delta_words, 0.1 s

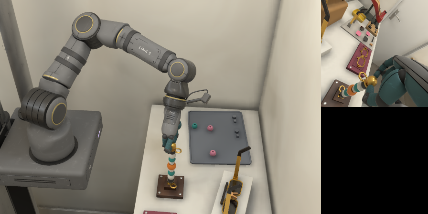R 28 826 803, 0 100 0, -37 0 -93, 11, tips 15 22 90, 15 55 91, 5 37 53. Base. Camera 1824, 0 65 76, 100 0 0

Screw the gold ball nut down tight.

R near 1 ccw 36 open 5t500497500i500503500m500500500
